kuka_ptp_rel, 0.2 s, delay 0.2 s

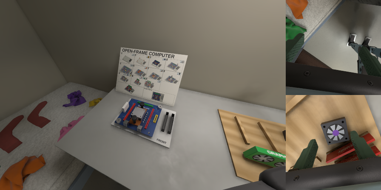R joints 114 107 -82 88 93 -91 -58, 292 -706 76, 0 1 -100, 63 -77 -1, 66. L joints 126 94 -85 124 -85 97 -150, 358 460 103, -1 0 -100, 0 -100 0, 110. Torso joints 335. Base. Camera 220 -15 443, 74 -13 -66, -17 -99 0

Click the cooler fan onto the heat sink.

R: PTP_REL {A1 -0.34, A2 -0.26, A3 -0.82, A4 -0.34, A5 0.45, A6 1.01, A7 -0.29}
